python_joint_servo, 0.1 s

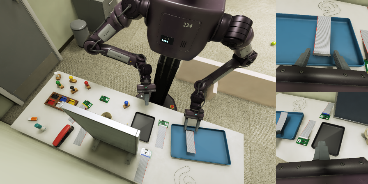R joints 34 46 -118 125 61 -47 -151, 312 -45 939, 68 33 -66, 44 -90 0, 0. L joints -37 37 -32 105 41 -19 -146, 324 277 822, 77 16 -62, 19 -98 0, 63. Torso joints 867. Base. Camera 697 21 1741, -48 -16 -87, -35 94 2
right.servo_j([0.585, 0.795, -2.054, 2.190, 1.065, -0.827, -2.635])
right.gripper.move(0.000)
left.servo_j([-0.652, 0.647, -0.564, 1.836, 0.708, -0.324, -2.556])
left.gripper.move(0.063)
torso.move(0.867)
base.move(0.000, 0.000, 0.000)

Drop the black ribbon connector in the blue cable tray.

left.gripper.move(0.072)
